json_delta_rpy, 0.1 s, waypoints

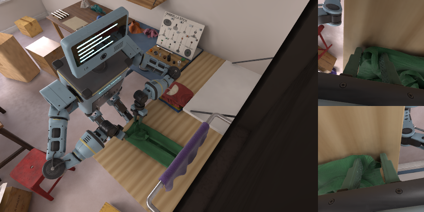R 307 -111 797, 0 33 -94, -100 -3 -1, 35. L 307 26 798, 2 -34 -94, 100 4 0, 35. Base. Camera 853 -344 1854, -39 43 -81, 78 63 -4

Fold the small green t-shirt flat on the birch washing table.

{"right": {"position": {"x": 2.0, "y": 0.5, "z": -1.9}, "rotation": {"roll": -0.2, "pitch": 0.3, "yaw": -0.3}}, "left": {"position": {"x": 2.5, "y": 0.6, "z": -2.1}, "rotation": {"roll": 0.2, "pitch": 0.2, "yaw": -0.1}, "grip": 0.29}, "base": {"forward": 0.1, "left": -0.2, "turn_left": 0.0}}
